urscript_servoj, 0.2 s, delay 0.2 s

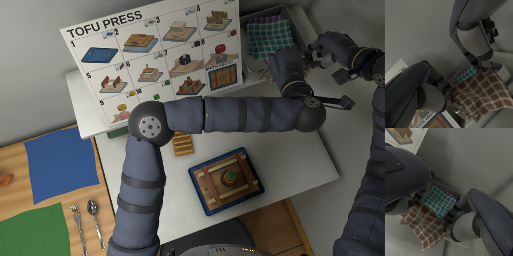R joints 70 34 -25 96 61 -94 21, 609 -188 493, 13 25 -96, 92 32 20, 0, tips 16 39 124, 17 54 125, 6 44 66, -10 42 59, -21 41 53. L joints 114 -2 -93 86 50 -93 90, 588 -108 494, 44 10 -89, -89 -6 -45, 0, tips 15 -41 124, 16 -56 125, 7 -44 66, -10 -42 59, -21 -41 53. Torso joints 794. Base. Camera 196 109 1180, 30 0 -96, 4 -100 1
servoj([1.2148, 0.5851, -0.4349, 1.6810, 1.0688, -1.6321, 0.3705]) # right
rq_move(255) # right
set_thumb([0.016, 0.039, 0.124]) # right
set_index([0.017, 0.054, 0.125]) # right
set_middle([0.006, 0.044, 0.066]) # right
set_ring([-0.010, 0.042, 0.059]) # right
set_little([-0.021, 0.041, 0.053]) # right
servoj([1.9814, -0.0429, -1.6262, 1.4933, 0.8733, -1.6212, 1.5690]) # left
rq_move(255) # left
set_thumb([0.015, -0.041, 0.124]) # left
set_index([0.016, -0.056, 0.125]) # left
set_middle([0.007, -0.044, 0.066]) # left
set_ring([-0.010, -0.042, 0.059]) # left
set_little([-0.021, -0.041, 0.053]) # left
set_torso([0.794])
set_base([0.000, 0.000, 0.0000])

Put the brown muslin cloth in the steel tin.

servoj([1.2599, 0.5303, -0.4685, 1.5400, 1.0369, -1.5759, 0.2953]) # right
set_thumb([0.015, 0.043, 0.123]) # right
set_index([0.017, 0.051, 0.124]) # right
set_ring([-0.010, 0.043, 0.058]) # right
servoj([1.9536, -0.0365, -1.6376, 1.3979, 0.8435, -1.5445, 1.4992]) # left
set_thumb([0.016, -0.046, 0.122]) # left
set_index([0.016, -0.051, 0.124]) # left
set_ring([-0.010, -0.042, 0.058]) # left
set_base([0.000, 0.000, -0.0001])
